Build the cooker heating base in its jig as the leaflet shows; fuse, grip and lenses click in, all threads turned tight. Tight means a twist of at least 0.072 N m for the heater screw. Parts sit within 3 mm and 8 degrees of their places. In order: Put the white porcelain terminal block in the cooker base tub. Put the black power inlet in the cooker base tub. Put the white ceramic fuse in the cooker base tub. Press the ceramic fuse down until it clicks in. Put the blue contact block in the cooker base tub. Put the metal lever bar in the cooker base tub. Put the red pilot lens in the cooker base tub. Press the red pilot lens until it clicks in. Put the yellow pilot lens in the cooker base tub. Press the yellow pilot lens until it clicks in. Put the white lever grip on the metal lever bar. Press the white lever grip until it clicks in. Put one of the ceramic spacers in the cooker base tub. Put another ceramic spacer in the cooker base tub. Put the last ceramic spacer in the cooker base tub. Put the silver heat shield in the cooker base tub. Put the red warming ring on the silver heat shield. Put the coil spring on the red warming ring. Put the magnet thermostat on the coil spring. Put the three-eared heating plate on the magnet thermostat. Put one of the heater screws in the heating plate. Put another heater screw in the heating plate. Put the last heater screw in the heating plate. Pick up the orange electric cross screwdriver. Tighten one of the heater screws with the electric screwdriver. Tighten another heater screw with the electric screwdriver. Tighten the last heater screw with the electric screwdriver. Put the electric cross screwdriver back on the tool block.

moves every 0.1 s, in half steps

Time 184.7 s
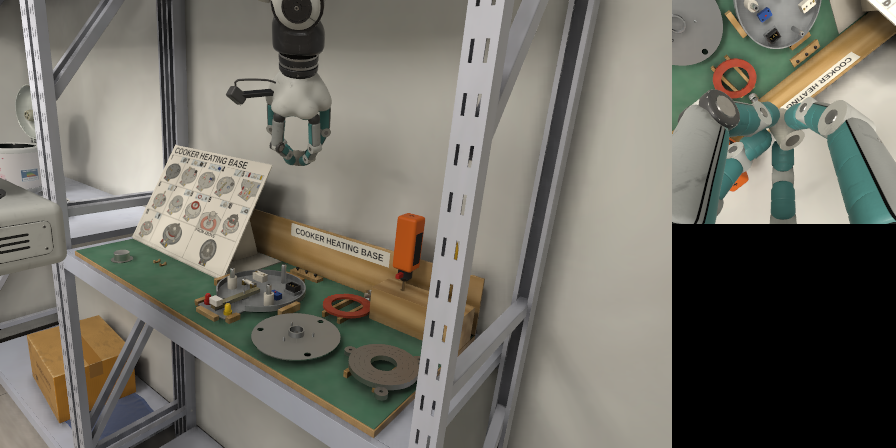C517 R488531444498589545554463575087t500481646i514495647m569595629r489513648l483495646e404430383

R451534602502470502500
R465544603504472502500
R476558599504474502500
R484568593506478500500
R492580586506482500500
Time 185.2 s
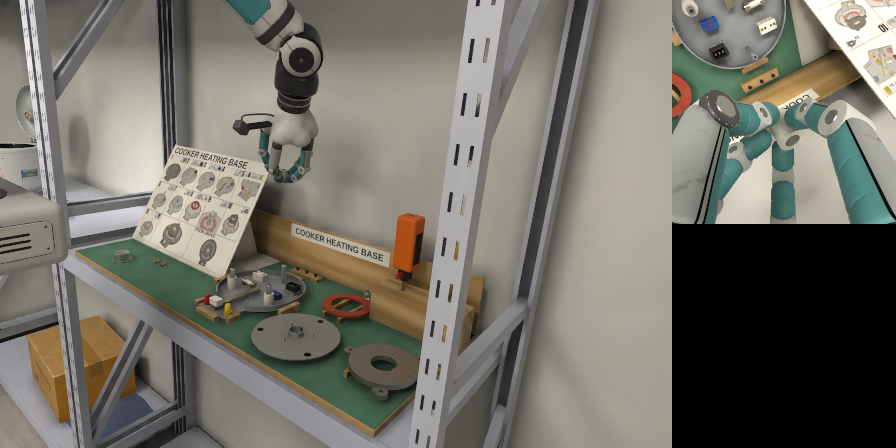C517 R480546471486588545535462585087t500481646i514495647m569595629r489513648l483495646e415435395

R497590574504482500500
R501602560504484500500
R504608544504488500500
R503614526504492500500
R501614512504496500500
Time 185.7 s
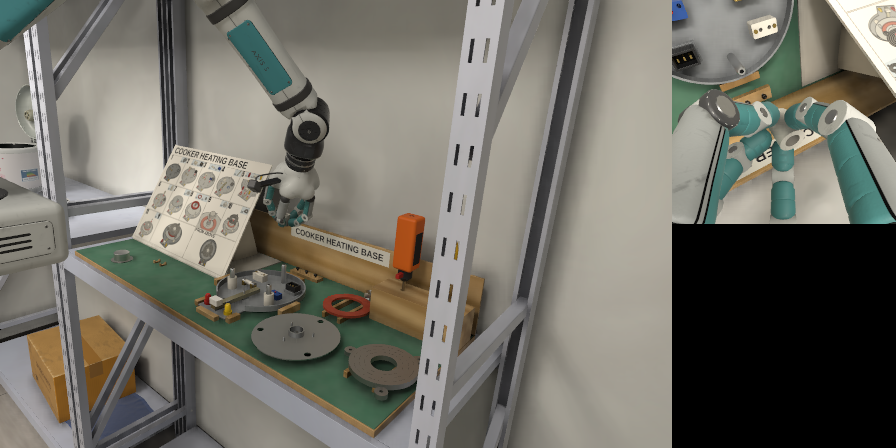C517 R481575484479587545525460588087t500481646i514495647m569595629r489513648l483495646e431449411

R502606502
R502590498
R500566496
R498546496
R498522498
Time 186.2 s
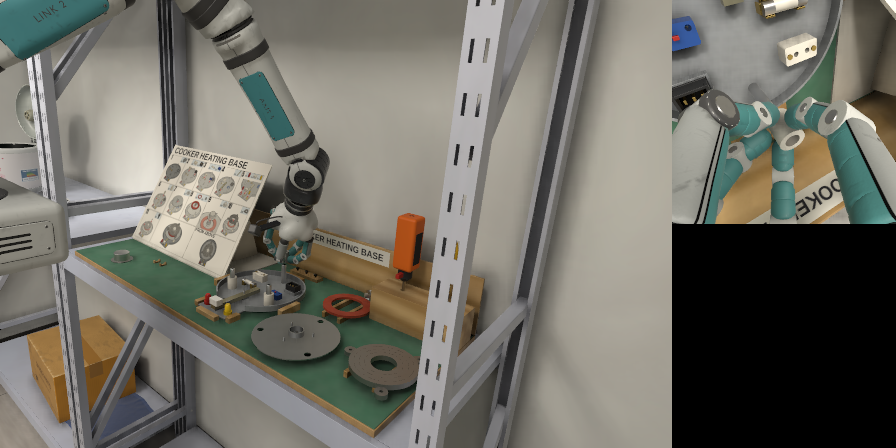C517 R481594485479587546525460588087t500481646i514495647m569595629r489513648l483495646e441461417

hold
R500498498
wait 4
R500496496
hold
hold
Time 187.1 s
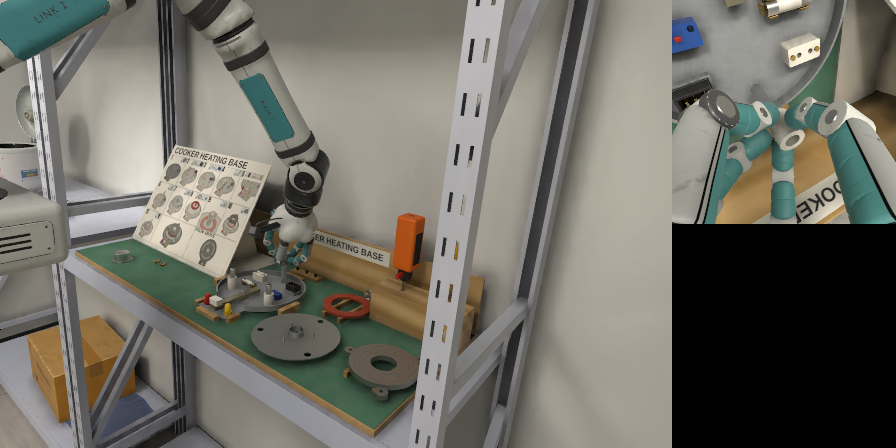C517 R481594484480587546525459588087t500481646i514495647m569595629r489513648l483495646e441462417

hold
R498500500502500494500
R496500500504500490500
R496500498504500492500
R498502498
